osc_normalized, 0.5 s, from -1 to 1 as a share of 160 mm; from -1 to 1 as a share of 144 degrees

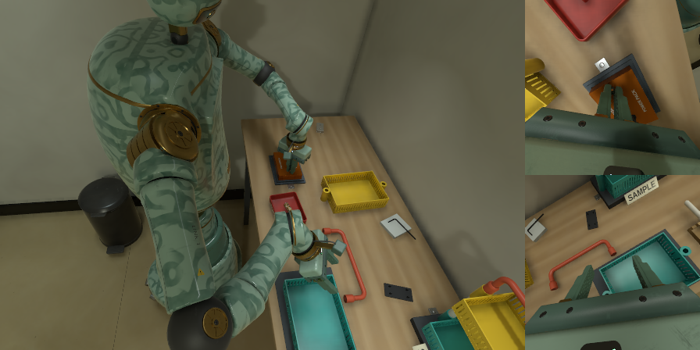R 434 -322 141, 63 -13 -77, -19 -98 1, 69. L 369 131 54, 0 -2 -100, -80 60 -2, 7. Base. Camera 209 -665 861, 5 68 -73, 100 0 7

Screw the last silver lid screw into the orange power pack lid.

[0.000, 0.000, 0.000, 0.000, 0.000, 0.000, -0.25, -0.001, -0.002, -0.013, 0.000, 0.000, 0.000, 0.60, 0.000, 0.000, 0.000]
